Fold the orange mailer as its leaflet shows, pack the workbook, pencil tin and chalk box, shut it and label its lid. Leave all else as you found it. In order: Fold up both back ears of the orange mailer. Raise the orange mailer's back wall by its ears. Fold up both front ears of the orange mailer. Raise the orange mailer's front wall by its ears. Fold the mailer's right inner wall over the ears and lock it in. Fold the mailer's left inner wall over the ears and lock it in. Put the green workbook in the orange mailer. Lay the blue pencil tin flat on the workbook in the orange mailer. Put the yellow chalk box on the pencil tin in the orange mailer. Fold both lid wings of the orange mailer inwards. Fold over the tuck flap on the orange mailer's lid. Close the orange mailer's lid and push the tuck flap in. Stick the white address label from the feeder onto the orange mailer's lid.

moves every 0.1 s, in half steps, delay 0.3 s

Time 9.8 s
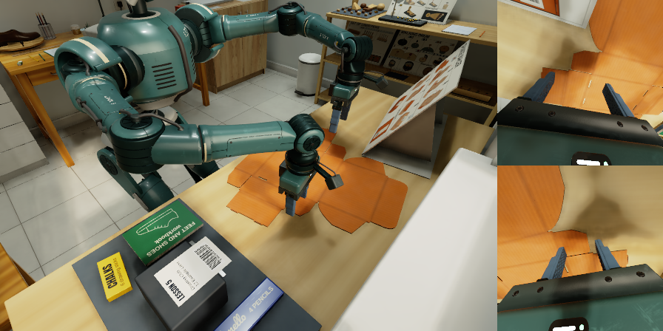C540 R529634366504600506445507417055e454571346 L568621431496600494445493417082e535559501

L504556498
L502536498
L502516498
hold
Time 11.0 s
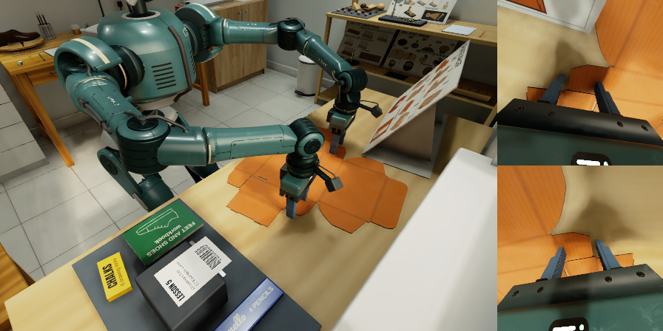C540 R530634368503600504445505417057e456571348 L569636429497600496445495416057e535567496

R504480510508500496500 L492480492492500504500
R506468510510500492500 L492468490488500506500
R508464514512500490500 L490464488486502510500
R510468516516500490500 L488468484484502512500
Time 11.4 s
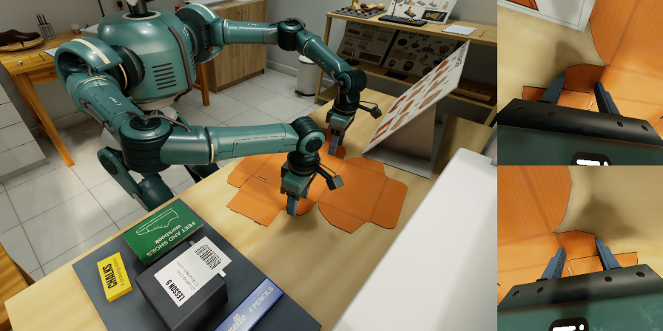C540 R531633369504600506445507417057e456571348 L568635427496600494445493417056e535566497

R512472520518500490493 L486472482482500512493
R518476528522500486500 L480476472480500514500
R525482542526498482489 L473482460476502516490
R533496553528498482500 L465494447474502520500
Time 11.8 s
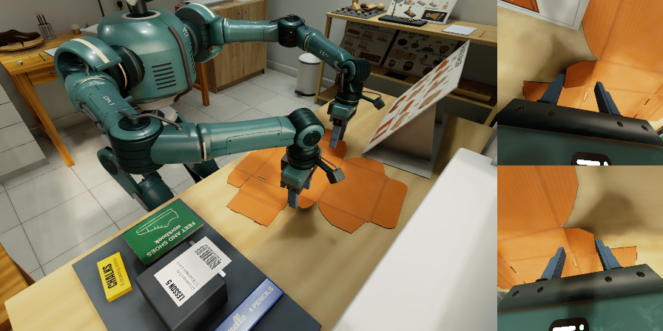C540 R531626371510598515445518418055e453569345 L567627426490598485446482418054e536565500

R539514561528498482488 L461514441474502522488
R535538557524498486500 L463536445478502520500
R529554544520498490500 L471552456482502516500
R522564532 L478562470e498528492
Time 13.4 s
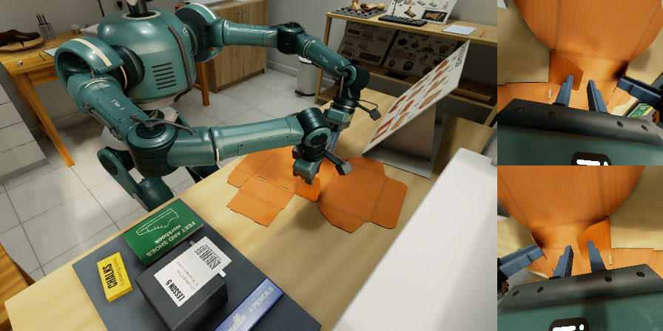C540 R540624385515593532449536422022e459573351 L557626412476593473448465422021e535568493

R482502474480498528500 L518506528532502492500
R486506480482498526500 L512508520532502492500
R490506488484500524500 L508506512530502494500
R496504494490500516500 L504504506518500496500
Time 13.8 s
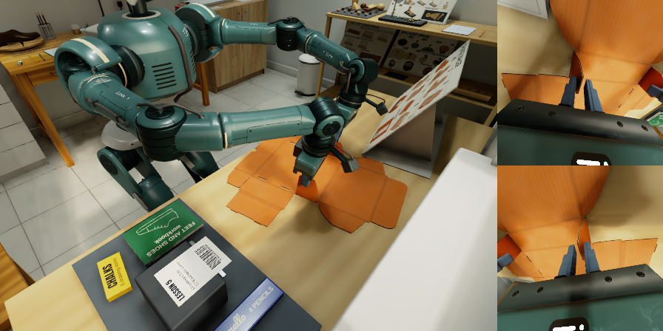C540 R536623378495598518445513417016e464568356 L562625419481598497446487417016e533564485

R500502498496500506497 L502502502506500498497
R500500500500500500497
R500500500500500498484 L498500500500500500487
R500502500
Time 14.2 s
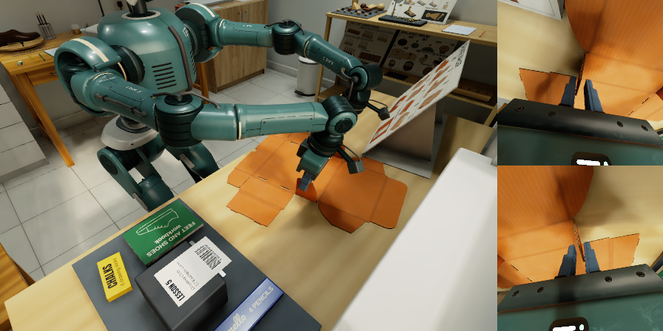C540 R535624376484598511445500417016e469567362 L563626421484598511445500417013e530564478

hold
hold
hold
hold
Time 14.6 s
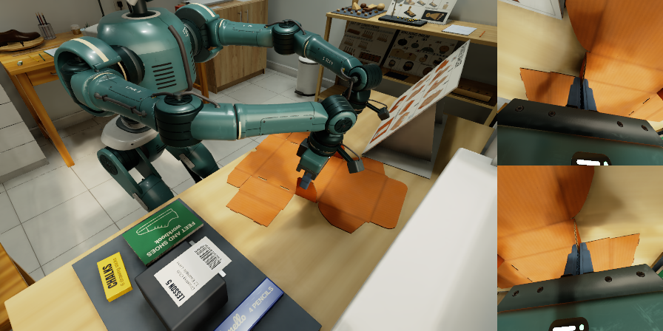C540 R535624377484598511445500417002e469567362 L563626421484598511445500417002e530564478

L500500500500500498500
R494498496492500492500 L498498498494500490500
R490496494486500482500 L492496494488500480500
R486496492482500474500 L488494496482500474500
R486496492480500472500 L486494496480500470500
R484496494478500470500 L486496498480500470500
R484498496478502470500 L486496498480500470500
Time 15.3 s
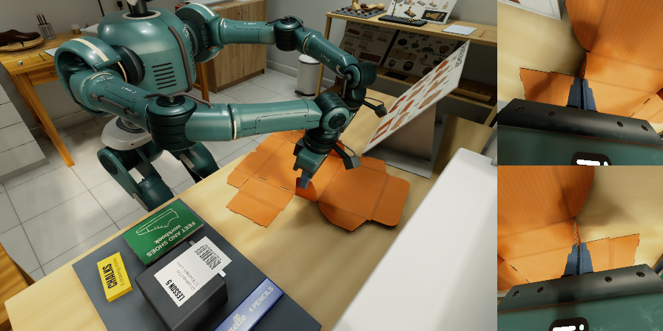C540 R534624376491599506445500416002e465566357 L562625420491599506445500417002e532562484

R486500500480502470500 L486498504480498470500e503474552
R488502504478500470500e470486478 L486500508480498468500
R486504506478500470500e474486482 L488502510480500470500
R488506506480502470500 L488504510480500470500
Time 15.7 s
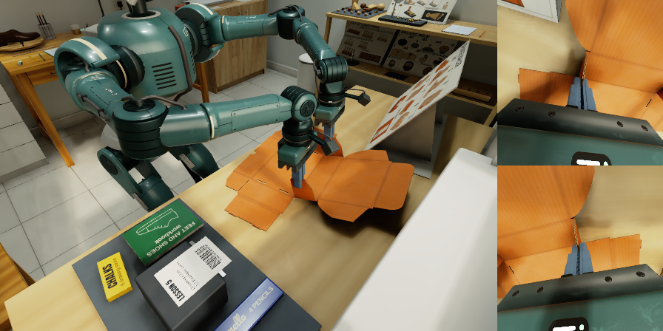C540 R530623375516598489445500417002e453563346 L558624419517598489445500417002e535556500

R488508506480502472500 L488506508482500472500
R488510506482502474500 L490508508482500474500
R488514506482500474500 L490510508484500476500
R488518508484500476500 L488514508486500478500
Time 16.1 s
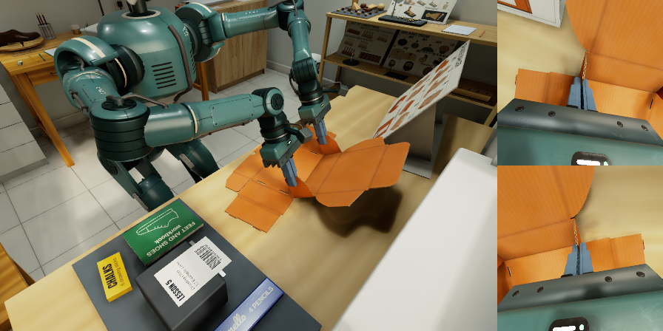C540 R527623377539589475445500416002e449561343 L556625421539588474445500416002e535554508

R486524510492502486500 L486520510492500488500
R482532512 L484528512500500500500
R478538514506500510500 L480534514506500510500
R478542514510500514500 L480538514510500514500
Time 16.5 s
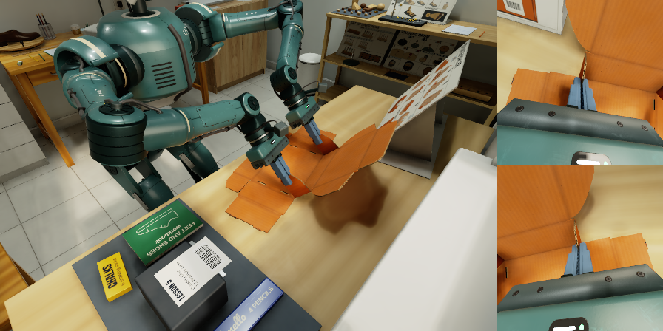C540 R525623378554576464445500416002e448563342 L554626422555576464445500417002e535556512

R480544514512502516500 L482540512510500516500
R480546512512500518500 L482544512512500516500
R488540508510500514500 L490538508510500516500
R490536506510500514500 L492536506508498516500
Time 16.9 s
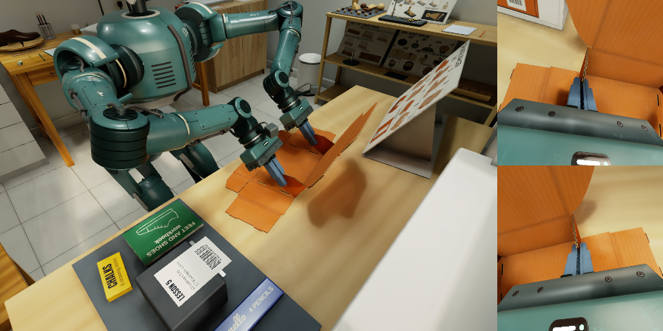C540 R522627380556575464445500417003e449565342 L550629425555575464445500417003e536559513

R494530502 L496528504
L498522502
R500518500
hold
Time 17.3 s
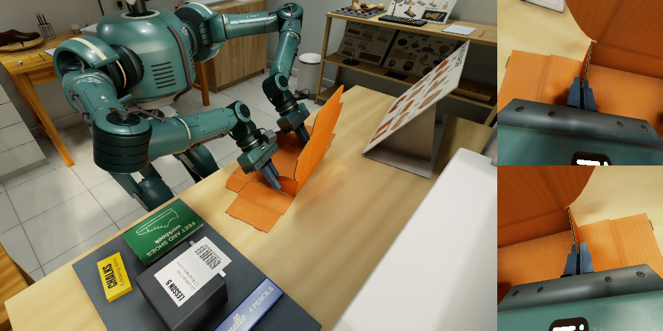C540 R519632382550580467445500417002e449567342 L547634426551580467445501417003e536560512

hold
hold
R502502498500500500500 L502502498500500500500
hold
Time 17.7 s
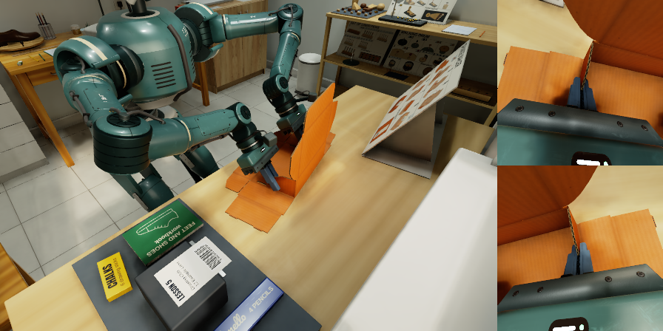C540 R519633382550580467445500417002e449567342 L547634426550580467445500417002e536560512

hold
hold
R500500500 L500500500
hold
hold
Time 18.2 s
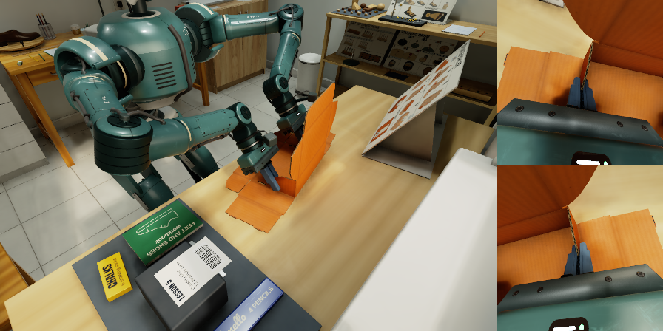C540 R519632382550581467445500417002e449567342 L547634426550580468445501417002e536560512

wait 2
R502502500500500500522 L500502500500500500522
hold
R500500500
L502500500
hold
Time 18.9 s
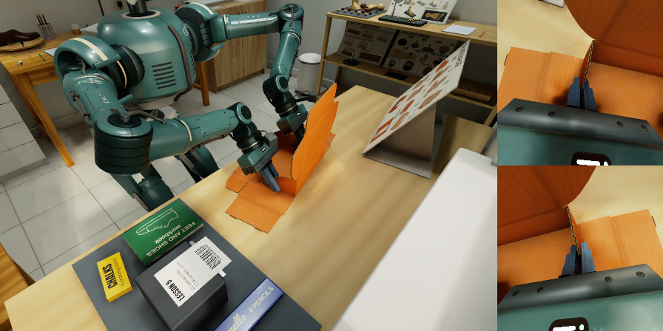C540 R519633382549581467445500417016e449567342 L547634426550580468445501417012e536560512

hold
R490490506502500502500 L490490506502500504500
R474470516502500504500 L474470518502500506500
R464458513506500510531 L472458528504500510531
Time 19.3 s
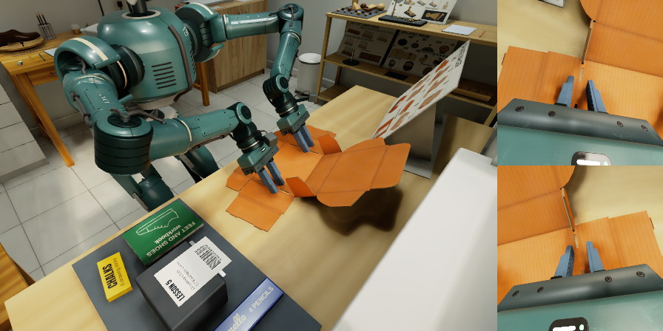C540 R519633382549581467445500417024e449567342 L547634426550580468445501417024e536560512

R462462503516500520500 L479462534512500520500
R462470495522498526500 L485468536516500530500
R460468493524498528500 L485468536516502532500
R460472495524498528500 L485472536516502532500
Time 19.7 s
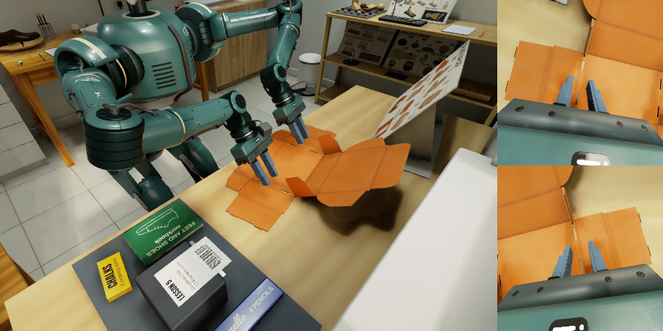C540 R512625384542586472445500417039e445562340 L542627432542586471445499416035e535554517

R460478499524498528500 L483478536518500532500
R454496505524498528500 L475496540518500532500
R442518511522498528500 L465518545516500532500
R442544513520498524500 L463544545514500530500e500518514
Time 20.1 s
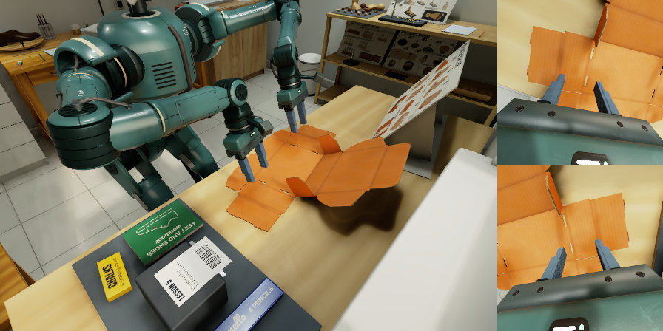C540 R503619384523597490446504416055e437559336 L539621440519597483445496416055e533550523

R452568513516500518500 L467568538512500522500
R470572510510500512500 L478572522508500512500
R488552506e504520500 L492552508
R496532502e504506502 L498532502500500502500
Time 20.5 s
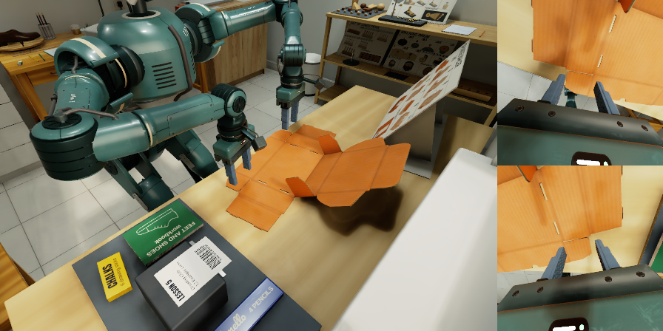C540 R492628386506600505446507416055e433565334 L532630449499600493446493416055e533554526

hold
L500512500
hold
hold
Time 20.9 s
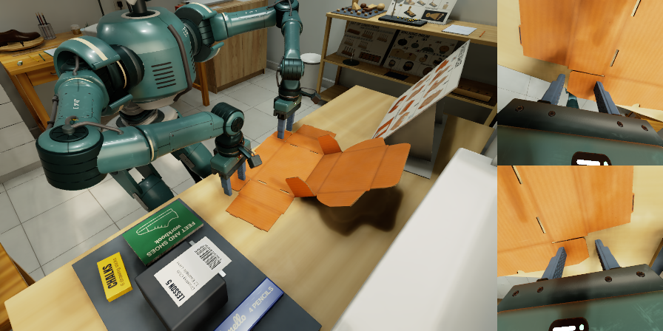C540 R490634387504600505446507416055e433567334 L531636450497600494446493416055e534557525

R504508510 L498510500
R506508518 L494508496500502502500
R510508524 L490508492
R512506526 L488508486
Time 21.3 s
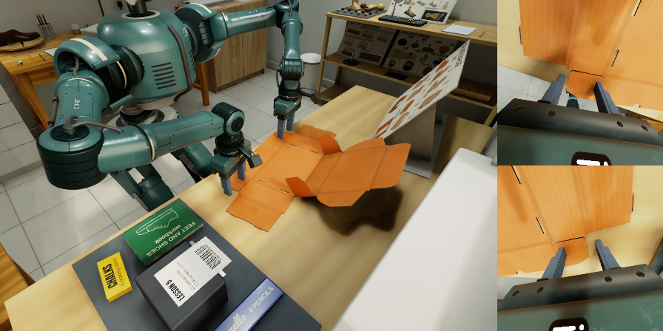C540 R490635387504600505446506416057e434567335 L530636450497600495446494416055e534557525

R510504518 L488506486
R506502508 L490502488494500504500
R504490506 L492492490
R504478506508500496500 L496480494492500504500
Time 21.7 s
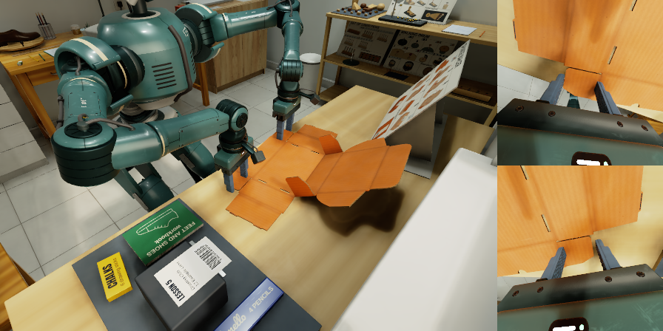C540 R492635390503600504446505416057e438567336 L530636449498600497446496416058e534557523

R506468508512500492500 L494468492488500506500
R508468512512500490500 L492466488486500508500
R510468514514500490500 L490468486484500510500
R512470518518500488493 L488470482482500512493
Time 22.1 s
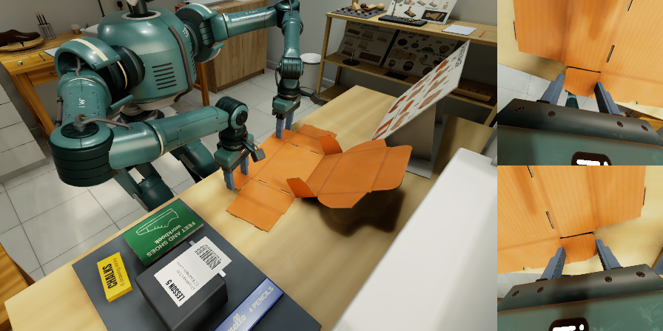C540 R492632391504600507446508416057e436566336 L529633449496600494446492416057e534557524

R518476528522500486500 L482476472478500514500
R525484540526500482490 L475482460474500516488
R533494551528500482500 L467494449472502518500e502518500
R539512559530498482487 L463512441472502520488e504522496
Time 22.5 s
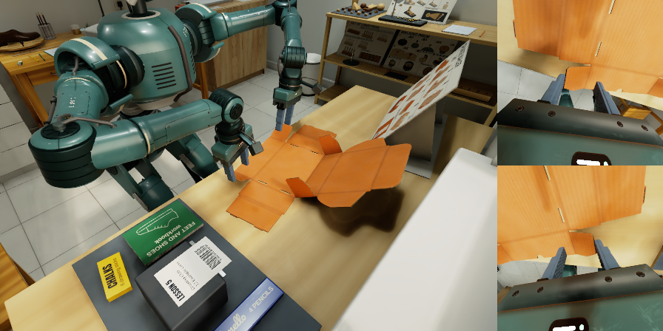C540 R493624393512598518447522418055e431565333 L528625446489598482448478418055e532556530

R537534557528498484500 L465536445476502520500
R529552546522500490500 L473550456482502516500
R522562532512500496503 L480560468490500510503
R523532534 L479530464
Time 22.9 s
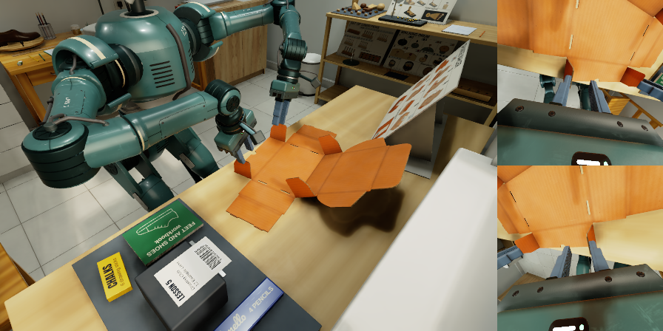C540 R500618403524591535451542424031e431567334 L521619436478591464450458424031e532558530

R514526526e526506512 L480526476
R512530516 L490530482
R508522510 L496522490
R502510504498500500500 L498508496500500498500
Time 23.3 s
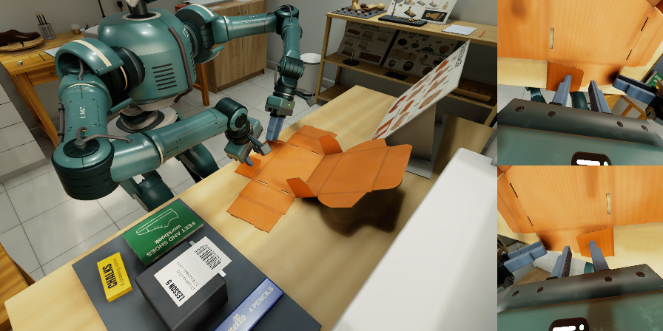C540 R504628409525588540452547426034e435573335 L517629430475588461452453426034e534563526

R498494498494502500497 L502494502502498494497
R494476490488504498494 L508476510504496488494
R486464478480506498500 L516464522506494480500
R480466468472506498494 L522466532508494474488
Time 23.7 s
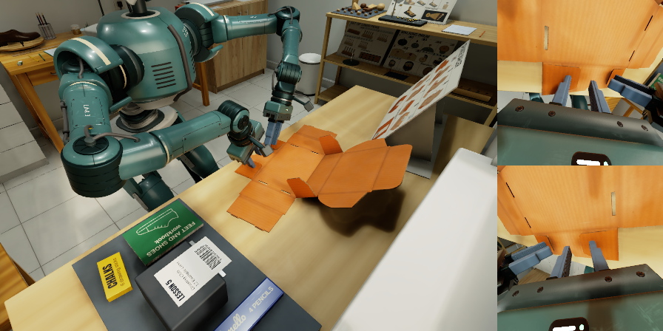C540 R505630410525589537451545425031e438573337 L516631429477589462452455425033e535563523

R481480464468506498500 L523480534512494470500
R481490464466506499494 L522492532514494468482
R484498472470506500500 L518498524512496472500
R490502482476504500500 L514502518508496478500
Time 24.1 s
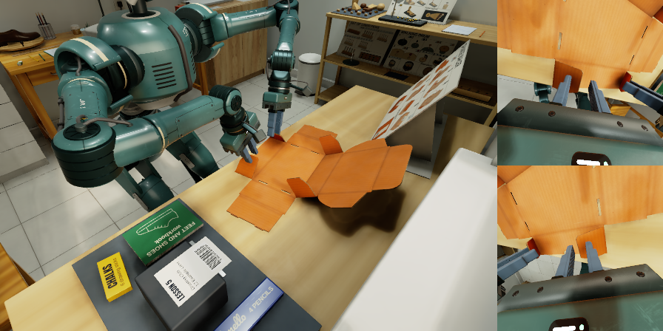C540 R501623404529594518449531420022e438565336 L521625435496594467448470420028e533555526

R492504486480502500500 L510504514506498482500
R492502486478500498500 L508504512508498482500e500482486
R492506488472500498500 L508506510508498474500
R494506490470502498497 L508506510508498470500
